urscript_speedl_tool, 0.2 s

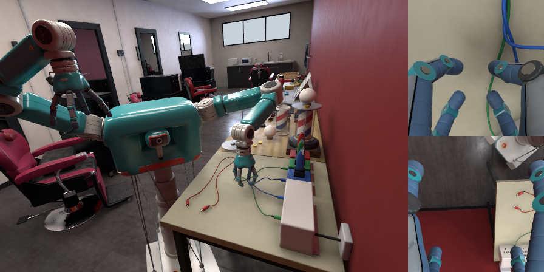R -367 136 568, 0 100 0, 95 0 31, 126, tips 0 -73 123, 72 0 123, 0 72 123, -72 0 123. L 127 509 730, 1 100 -8, 64 5 77, 40, tips 0 26 123, 27 0 123, 0 -27 123, -27 0 124. Base. Camera 574, -4 37 93, 100 9 0

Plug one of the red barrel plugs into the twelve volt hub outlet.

speedl(in_tool([0.000, 0.000, 0.000, 0.00, 0.00, 0.00]), a=5) # right
rq_move(0) # right
set_thumb([0.000, 0.000, 0.000]) # right
set_index([0.000, 0.000, 0.000]) # right
set_middle([0.000, 0.000, 0.000]) # right
set_ring([0.000, 0.000, 0.000]) # right
speedl(in_tool([0.078, -0.147, 0.018, 0.02, 0.08, 0.95]), a=5) # left
rq_move(174) # left
set_thumb([0.000, 0.000, 0.000]) # left
set_index([0.000, 0.000, 0.000]) # left
set_middle([0.000, 0.000, 0.000]) # left
set_ring([0.000, 0.000, 0.000]) # left
set_base([0.000, 0.000, 0.00])
